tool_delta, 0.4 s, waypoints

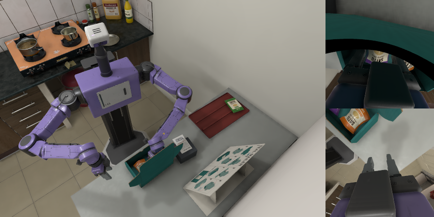R -283 1011 380, 25 96 -9, 14 -13 -98, 40. L -42 1185 533, 0 100 0, -79 0 -62, 76. Base. Camera 1215, 0 78 62, 100 1 0

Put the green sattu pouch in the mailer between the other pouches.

L499485407500507503500 B500500500
